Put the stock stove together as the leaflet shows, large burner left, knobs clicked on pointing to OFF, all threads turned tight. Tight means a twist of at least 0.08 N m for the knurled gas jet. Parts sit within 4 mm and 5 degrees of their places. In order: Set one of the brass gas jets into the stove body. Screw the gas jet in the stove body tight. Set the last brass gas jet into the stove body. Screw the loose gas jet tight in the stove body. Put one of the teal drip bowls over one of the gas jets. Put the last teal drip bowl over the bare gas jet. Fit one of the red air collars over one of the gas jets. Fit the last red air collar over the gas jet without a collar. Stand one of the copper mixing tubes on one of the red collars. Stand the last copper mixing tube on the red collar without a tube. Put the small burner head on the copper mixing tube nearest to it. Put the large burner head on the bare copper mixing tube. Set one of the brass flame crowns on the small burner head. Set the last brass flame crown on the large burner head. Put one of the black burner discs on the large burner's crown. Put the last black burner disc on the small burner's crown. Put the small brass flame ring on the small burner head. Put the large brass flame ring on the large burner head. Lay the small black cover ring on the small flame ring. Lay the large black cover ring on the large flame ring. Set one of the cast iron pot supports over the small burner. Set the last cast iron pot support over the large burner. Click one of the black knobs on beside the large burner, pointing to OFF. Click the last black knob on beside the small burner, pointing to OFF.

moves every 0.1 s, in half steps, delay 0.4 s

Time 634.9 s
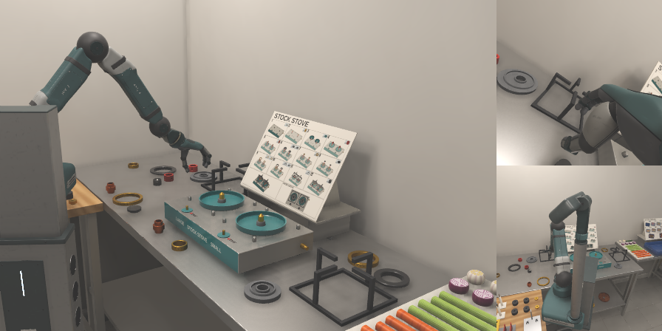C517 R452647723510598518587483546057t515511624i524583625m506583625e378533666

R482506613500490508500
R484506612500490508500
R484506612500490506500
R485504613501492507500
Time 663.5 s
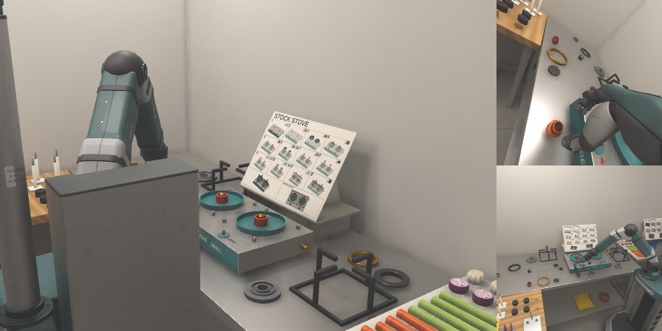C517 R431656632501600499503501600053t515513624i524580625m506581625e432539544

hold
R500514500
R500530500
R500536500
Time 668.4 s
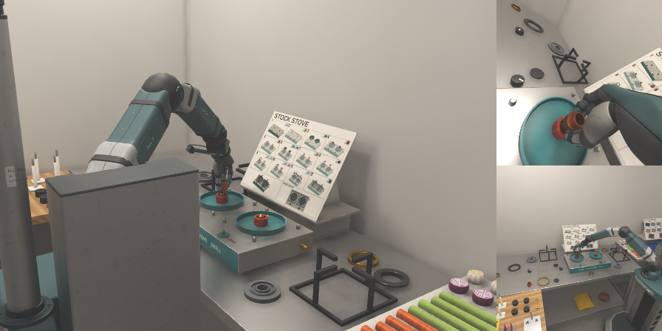C517 R482644652498600501535500594031t515523624i524568625m507568625e452551549

hold
hold
R500502500
R500506500
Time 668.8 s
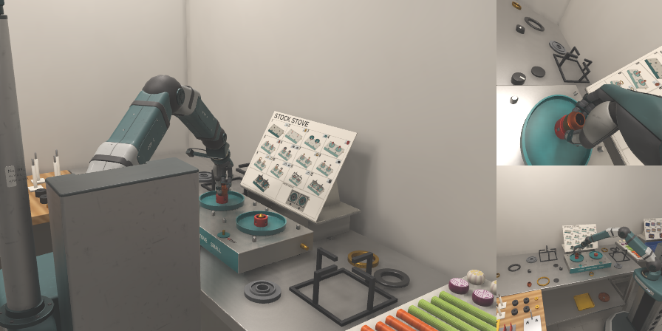C517 R482647653498600501535500594031t515523624i524569625m506568625e452552550

R499506501
R499504501
R499502499
R499502499t501510498i499494499m500496499
Rt500504500i500498500m500499500
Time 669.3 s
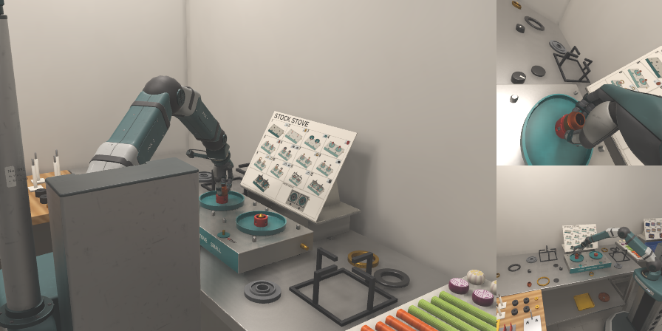C517 R482648653498600501535500594031t515523624i524569625m506568625e452552550

R500500500t500499500i500501500m500501500
R500500500499500501500t500497500i500503500m500503500
Rt500495500i500505500m500505500
Rt500492500i500509500m500510500
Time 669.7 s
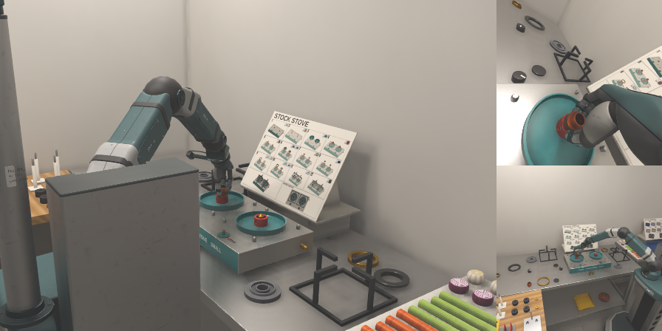C517 R482648653498600501535499594031t515522624i524569626m506568625e452553551

Rt500495500i500507500m500508500
Rt500498500i499504500m500505500
hold
hold
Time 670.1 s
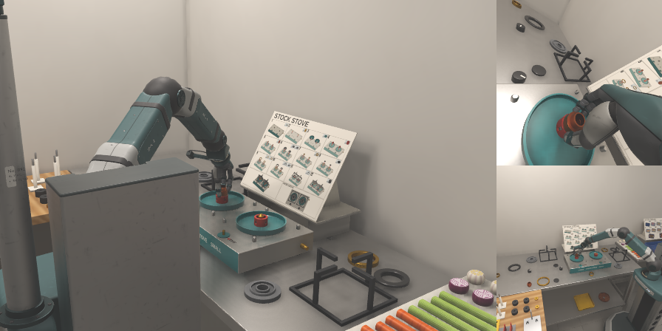C517 R482648653498600501535500594042t515517625i525574626m506574626e452553551

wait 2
R500478500
R500454497t500498500i500502500m500502500
R496440487
R490442470
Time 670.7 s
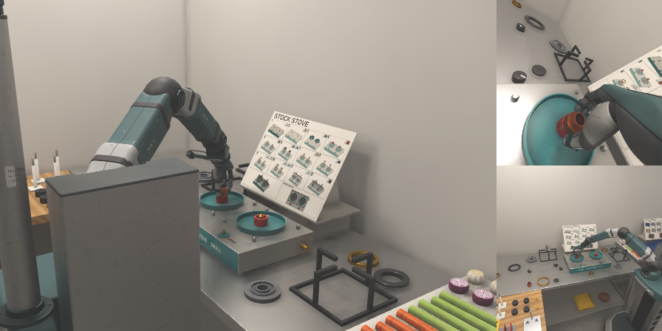C517 R482648653498600501535500594048t515515625i524578626m506579626e452553551

R478460440
R468484413499498499500
R464504404
R467518412499498499500
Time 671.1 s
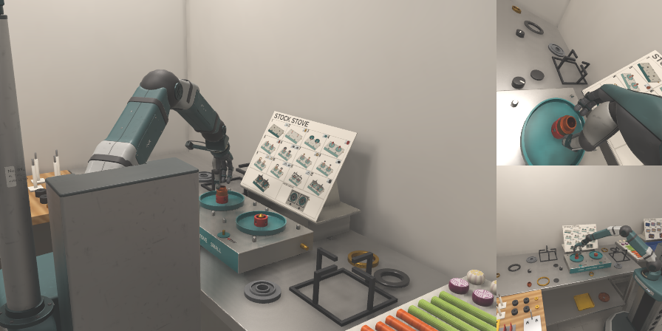C517 R481637650498600501535500594052t515514625i524580626m506580626e451545546

R478530440
R489534469
R494524489
hold
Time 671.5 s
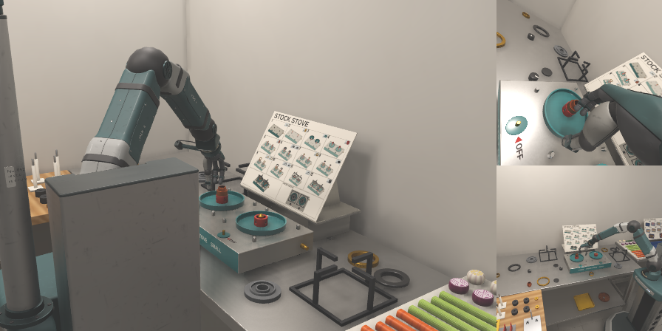C517 R474637630499600501533499594052t515513625i524580626m506581626e446533534

hold
hold
R500500500
B503500500
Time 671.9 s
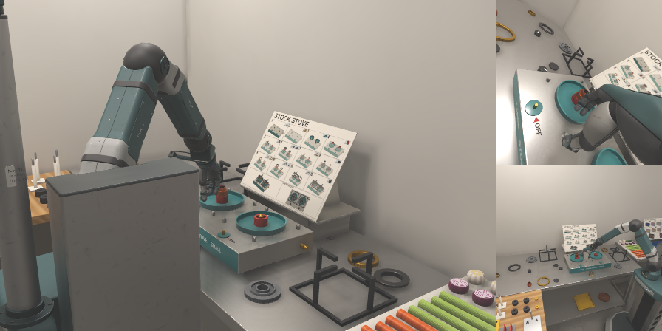C517 R473642626499600501533500594052t515513625i524580626m506581626e446532533

B509500500
B517500500
B523500500
B530500500
B536500500
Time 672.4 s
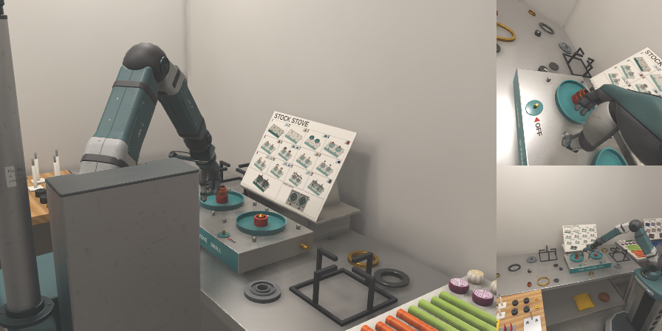C517 R472641627498600501533500594052t515513625i524580626m506581626e445532535

B541500500
B547500500
B552500500
B557500500
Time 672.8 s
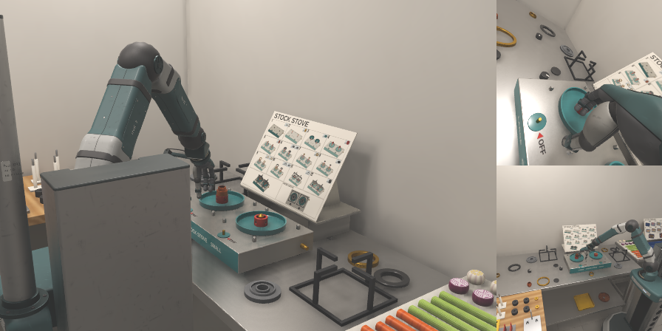C517 R466641636498600501533500594052t515513625i524580626m506581626e438532545

B561500500
B564500500
B567500500
B569500499
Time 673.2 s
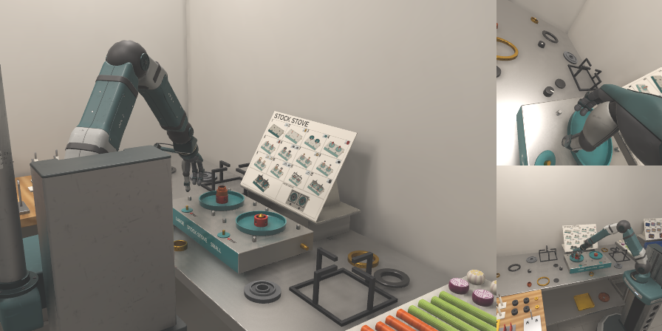C517 R454641653499600501533500594052t515513625i524580626m506581626e425532563

B571500499
B572500500
B572500500
B572500500
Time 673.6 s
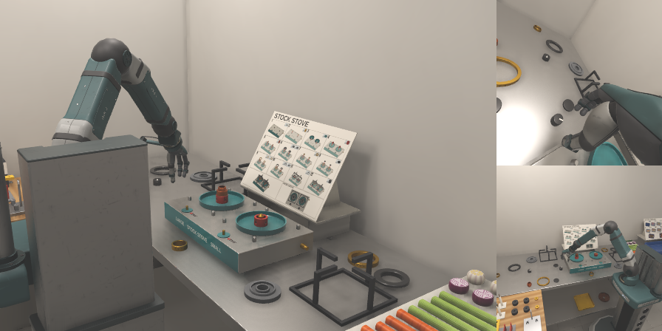C517 R437641677499600501533500594052t515513625i524580626m506581626e409532587

B571500500
B570500500
B567500500
B564500500
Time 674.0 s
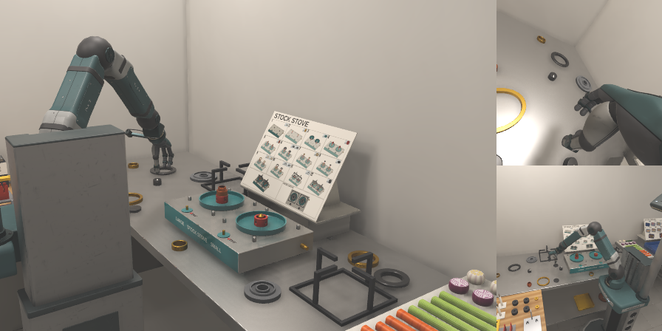C517 R420641703499600501533500594052t515513625i524580626m506581626e391532613

B561500500
B557500500
B552500500
B548500500
